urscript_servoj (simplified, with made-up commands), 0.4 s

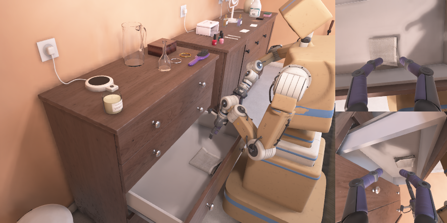R joints 65 48 -88 117 -34 -23 -24, 384 -107 217, 24 60 -77, -93 38 0, 38, tips 0 -28 146, 0 27 147. L joints 13 9 -34 119 6 -103 115, 372 160 190, 24 -1 -97, -8 -100 -1, 38, tips 0 28 146, 0 -27 147. Torso joints 214. Camera 28 1172 1020, 45 -70 -55, -84 -54 1
right: servoj([1.1328, 0.8350, -1.5286, 2.0408, -0.5870, -0.3939, -0.4225])
right: rq_move(178)
right: set_thumb([0.000, -0.028, 0.146])
right: set_index([0.000, 0.027, 0.147])
left: servoj([0.2313, 0.1617, -0.5934, 2.0705, 0.0998, -1.7989, 2.0063])
left: rq_move(178)
left: set_thumb([0.000, 0.028, 0.146])
left: set_index([0.000, -0.027, 0.147])
set_torso([0.214])

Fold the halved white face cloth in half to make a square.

right: servoj([1.1331, 0.8342, -1.5286, 2.0399, -0.5876, -0.3938, -0.4219])
right: rq_move(177)
left: servoj([0.1270, 0.0706, -0.4674, 2.1200, 0.1447, -1.7608, 1.8478])
left: rq_move(179)
